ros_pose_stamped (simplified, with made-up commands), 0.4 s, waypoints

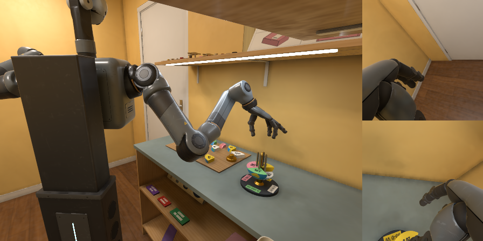R 181 -688 225, -3 3 -100, -3 -100 -3, 87, tips 17 21 123, 28 96 125, 6 153 101, -17 98 121. L 410 443 410, 0 -1 -100, -100 -1 0, 96, tips 17 13 122, 29 -106 123, 6 -107 125, -18 -107 121. Base. Camera -622 -384 495, 97 7 -25, 6 -100 -1
right_pose: {position: {x: 0.1805, y: -0.6878, z: 0.2253}, orientation: {x: -1.000, y: 0.015, z: 0.017, w: 0.015}}
right_gripper: {position: 0.0868}
right_thumb: {thumb_x: 0.0167, thumb_y: 0.0214, thumb_z: 0.1233}
right_index: {index_x: 0.0281, index_y: 0.0963, index_z: 0.1249}
right_middle: {middle_x: 0.0056, middle_y: 0.1532, middle_z: 0.1013}
right_ring: {ring_x: -0.0172, ring_y: 0.0980, ring_z: 0.1214}
left_pose: {position: {x: 0.4103, y: 0.4435, z: 0.4100}, orientation: {x: 0.710, y: -0.704, z: 0.005, w: 0.003}}
left_gripper: {position: 0.0960}
left_thumb: {thumb_x: 0.0169, thumb_y: 0.0127, thumb_z: 0.1220}
left_index: {index_x: 0.0291, index_y: -0.1060, index_z: 0.1235}
left_middle: {middle_x: 0.0056, middle_y: -0.1069, middle_z: 0.1246}
left_ring: {ring_x: -0.0180, ring_y: -0.1070, ring_z: 0.1210}
base: {forward: 0.0000, left: 0.0000, turn_left: 0.000}

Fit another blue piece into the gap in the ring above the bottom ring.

right_pose: {position: {x: 0.1861, y: -0.6877, z: 0.2242}, orientation: {x: -1.000, y: 0.015, z: 0.020, w: 0.015}}
right_gripper: {position: 0.0876}
right_thumb: {thumb_x: 0.0165, thumb_y: 0.0205, thumb_z: 0.1230}
right_index: {index_x: 0.0276, index_y: 0.0963, index_z: 0.1249}
right_middle: {middle_x: 0.0056, middle_y: 0.1533, middle_z: 0.1012}
right_ring: {ring_x: -0.0176, ring_y: 0.0982, ring_z: 0.1214}
left_pose: {position: {x: 0.4164, y: 0.4435, z: 0.4076}, orientation: {x: 0.710, y: -0.704, z: 0.003, w: 0.005}}
base: {forward: 0.0466, left: 0.0000, turn_left: 0.000}
